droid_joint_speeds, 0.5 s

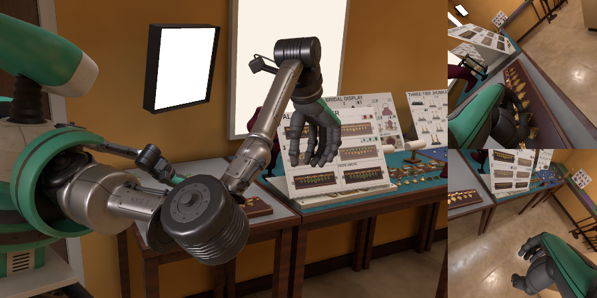R joints 126 85 -78 100 -88 102 -166, 419 -442 338, -19 0 -98, 98 0 -19, 36, tips 15 21 124, 21 72 125, 4 72 125, -12 73 122, -27 75 109. L joints 77 35 -84 116 35 -71 64, 485 -9 35, 7 -2 -100, -93 36 -7, 0, tips 18 -36 107, 19 -55 108, 6 -43 74, -10 -40 66, -21 -39 59. Torso joints 220. Base. Camera -219 -862 600, 67 67 -31, 71 -70 2

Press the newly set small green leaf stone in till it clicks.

[-0.01, -0.01, -0.01, -0.02, 0.00, -0.01, 0.00, 0.62, 0.000, 0.000, 0.000, 0.000, 0.000, 0.000, 0.000, 0.000, 0.000, 0.000, 0.000, 0.000, 0.000, 0.000, 0.000, -0.06, -0.01, -0.03, -0.05, -0.07, 0.06, 0.00, 1.00, 0.001, -0.006, -0.005, 0.003, 0.008, -0.006, 0.000, 0.000, -0.005, -0.001, 0.000, -0.002, 0.000, 0.000, 0.000, 0.000, 0.000, 0.000, 0.000]
